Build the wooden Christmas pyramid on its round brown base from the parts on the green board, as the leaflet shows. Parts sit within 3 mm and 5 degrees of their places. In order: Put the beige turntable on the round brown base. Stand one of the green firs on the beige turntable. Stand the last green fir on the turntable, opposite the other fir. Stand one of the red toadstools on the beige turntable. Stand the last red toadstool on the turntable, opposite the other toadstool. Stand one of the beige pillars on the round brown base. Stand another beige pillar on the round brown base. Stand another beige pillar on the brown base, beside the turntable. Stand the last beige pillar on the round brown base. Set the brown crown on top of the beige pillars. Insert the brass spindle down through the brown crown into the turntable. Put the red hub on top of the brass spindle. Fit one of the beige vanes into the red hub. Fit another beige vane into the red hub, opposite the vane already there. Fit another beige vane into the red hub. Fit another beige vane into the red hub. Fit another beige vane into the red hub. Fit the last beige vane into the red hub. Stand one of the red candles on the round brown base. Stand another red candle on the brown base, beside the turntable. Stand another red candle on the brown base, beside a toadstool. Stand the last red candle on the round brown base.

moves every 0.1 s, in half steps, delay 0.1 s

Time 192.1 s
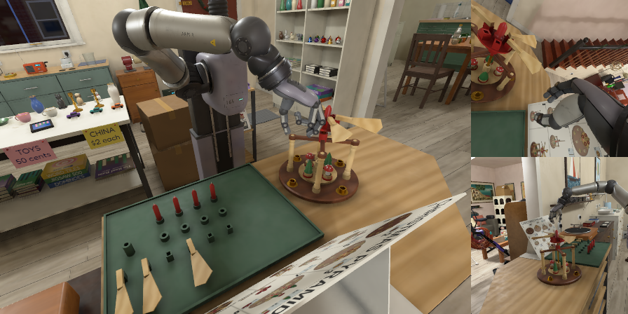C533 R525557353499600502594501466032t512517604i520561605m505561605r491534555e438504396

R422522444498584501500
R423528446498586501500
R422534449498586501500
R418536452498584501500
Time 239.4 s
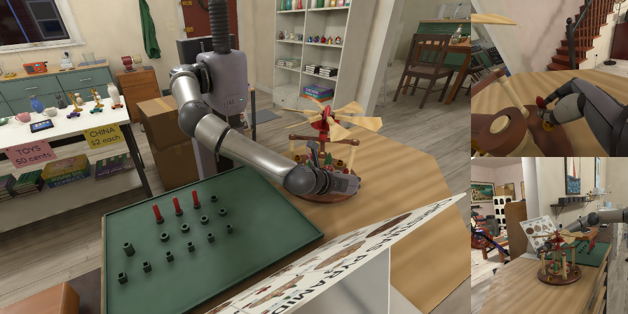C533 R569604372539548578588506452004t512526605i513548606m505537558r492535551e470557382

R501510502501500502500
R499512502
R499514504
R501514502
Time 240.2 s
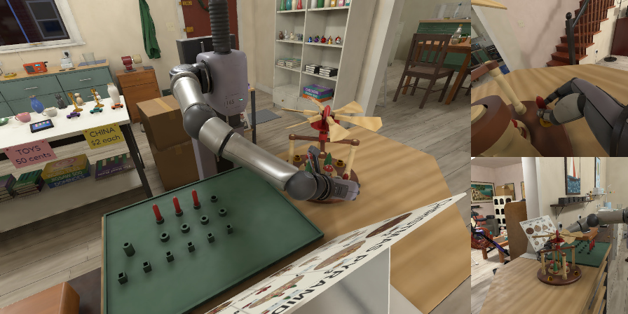C533 R569608372539548578588507452004t512526605i513548606m505537558r492535551e472560383

hold
Rt500502499i500498499
Rt499500500i500499500
Rt500498500i500502500
Rt500497500i500503500
R501498502t500496500i499504500
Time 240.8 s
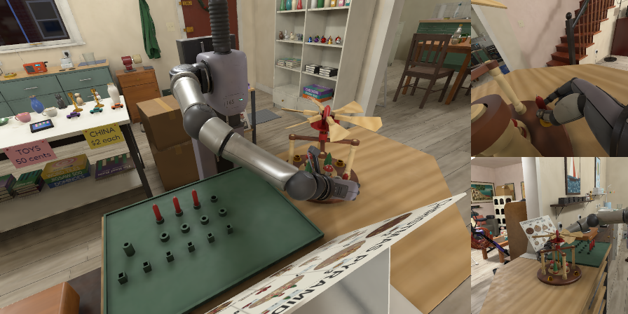C533 R569608372539548578588507452007t512524605i513550606m505537558r492535551e472560383

Rt500493500i499510500m500500501r500500501
Rt500486500i499517500m500500502r500499503
Rt500489500r500499504
Rt500494500m500500502
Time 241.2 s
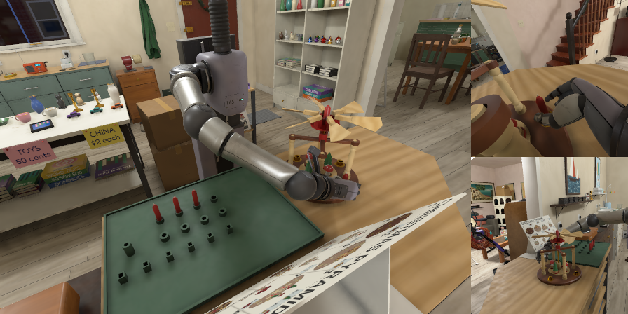C533 R569608372539548578588507452026t512512605i512564606m505537559r492534553e472560383

Rm500500503r500500502
hold
hold
R495494497
R488484487
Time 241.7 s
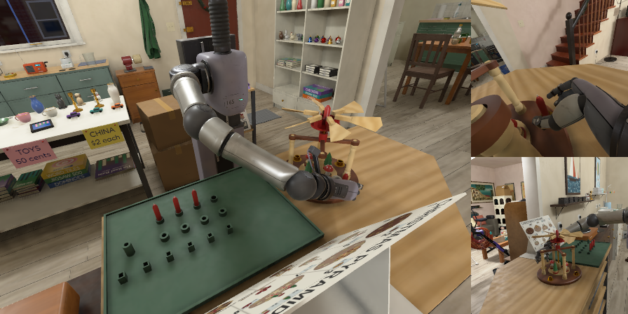C533 R569608372539548578588507452029t512511605i512568606m505537562r492534555e472560383

R471472473498498501500
R453460462496496501500
R426454458493490504500
R401450457489482505500e439462485
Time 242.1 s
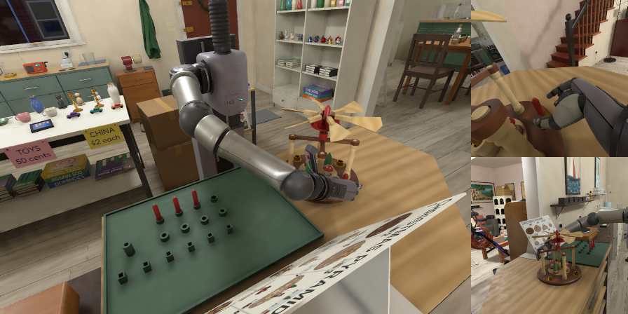C533 R564604367538549578588507453029t512511605i512568606m505537562r492534555e467555381

R381452467483474507500e428460484
R371456481479468506500
R366466499475464508500
R365476516473462506500
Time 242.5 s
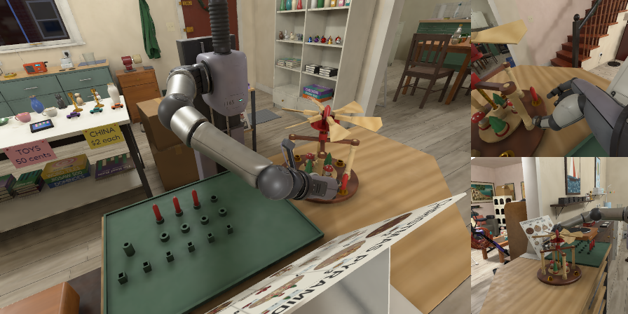C533 R543596362524559577594506466029t512511605i512568606m505537562r492534555e453548379

R363488525468462506500
R364496529466462504500
R364502527463462503500
R365506522463464501500
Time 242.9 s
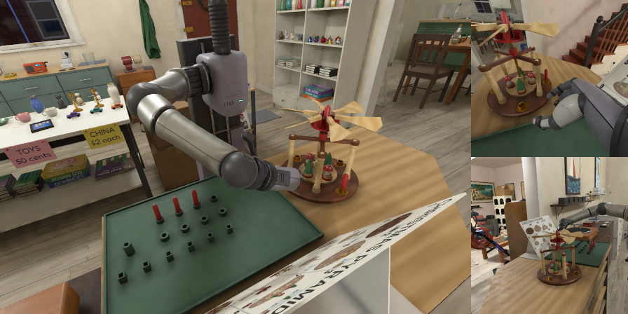C533 R519595365506573568599504486029t512511605i512568606m505537562r492534555e435541381

R363508517462466499500
R361508511461468497500
R360508507461470495500
R359508505463474495500
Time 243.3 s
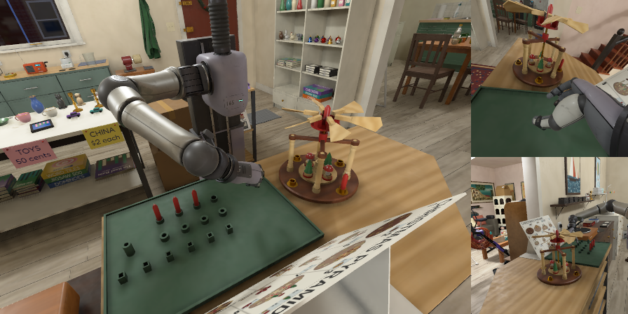C533 R494597367496587549600502505029t512511605i512568606m505537562r492534555e417539389

R367510503467478493500
R379510499471482494500
R401510499480486496500
R426510497487490498500
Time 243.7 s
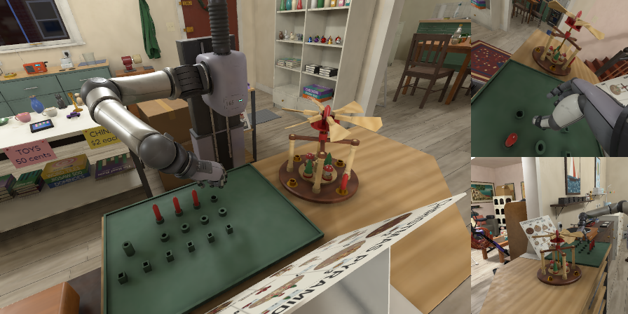C533 R471599366495595531599500517029t512511605i512568606m505537562r492534555e401544400

R451508498491494499500
R468508499
R484506501496498501500
hold
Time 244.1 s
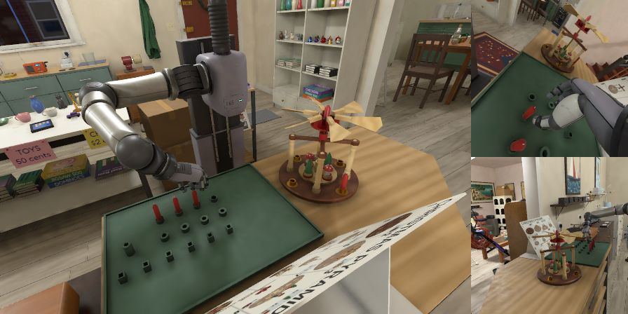C533 R462600366495597526598500520029t512511605i512568606m505537562r492534555e397546404

R498500501
hold
hold
hold
R501512504t500506500i500494500
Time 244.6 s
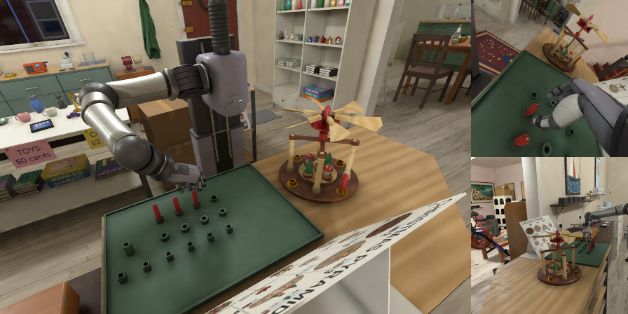C533 R462601365494597525598500521029t512511605i512568606m505537562r492534555e397546404

R500526508
R499536511i500494500
R499538511t500505500i500492500
R499534511t500505500i500492500
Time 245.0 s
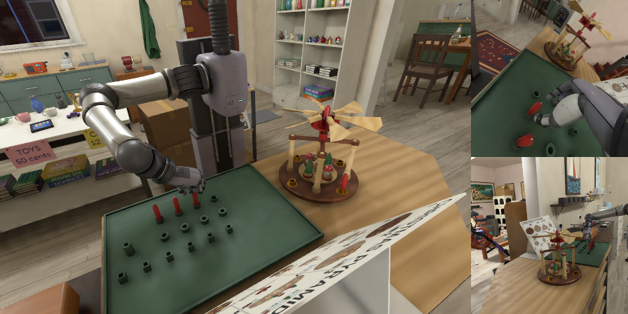C533 R461605367494597525598501521020t512516605i512562606m505537562r492534555e397547404

R501528510t500505500i500492500
R500518508t500505500i501492500
R501510504t500505500i501492500
Rt500505500i501492500
